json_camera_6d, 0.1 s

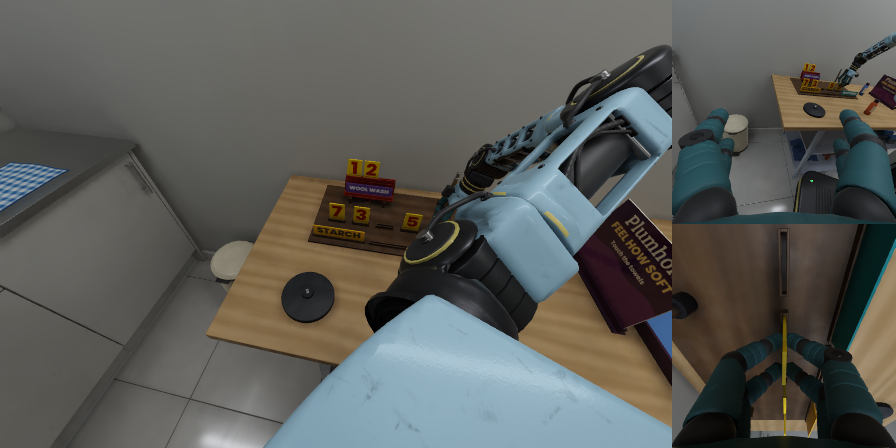R 320 -8 735, -22 63 75, -19 72 -67, 0, tips 19 -6 131, 19 8 131, -19 7 130, -19 -8 130. L -480 252 193, 40 -47 79, 91 14 -38, 112, tips 19 66 131, 19 -66 131, -19 -66 131, -19 66 131. Base. Head -54 47. Camera 1427, 0 -68 -73
{"right": {"position": [0.320, -0.008, 0.735], "rotation": [0.956, 0.291, 0.039, -0.193, 0.721, -0.665], "gripper": 0.000, "thumb": [0.019, -0.006, 0.131], "index": [0.019, 0.008, 0.131], "middle": [-0.019, 0.007, 0.130], "ring": [-0.019, -0.008, 0.130]}, "left": {"position": [-0.480, 0.252, 0.193], "rotation": [-0.067, -0.872, -0.484, 0.913, 0.141, -0.382], "gripper": 0.112, "thumb": [0.019, 0.066, 0.131], "index": [0.019, -0.066, 0.131], "middle": [-0.019, -0.066, 0.131], "ring": [-0.019, 0.066, 0.131]}, "base": [0.000, 0.000, 0.000], "head": [-0.942, 0.822]}

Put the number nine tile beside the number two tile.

{"right": {"position": [0.320, -0.013, 0.730], "rotation": [0.956, 0.292, 0.038, -0.194, 0.721, -0.665], "gripper": 0.000, "thumb": [0.019, 0.007, 0.124], "index": [0.019, -0.012, 0.120], "middle": [-0.019, -0.010, 0.121], "ring": [-0.019, 0.007, 0.122]}, "left": {"position": [-0.480, 0.253, 0.192], "rotation": [-0.067, -0.872, -0.485, 0.913, 0.142, -0.382], "gripper": 0.112, "thumb": [0.019, 0.066, 0.131], "index": [0.019, -0.066, 0.131], "middle": [-0.019, -0.066, 0.131], "ring": [-0.019, 0.066, 0.131]}, "base": [0.000, 0.000, 0.000], "head": [-0.940, 0.822]}
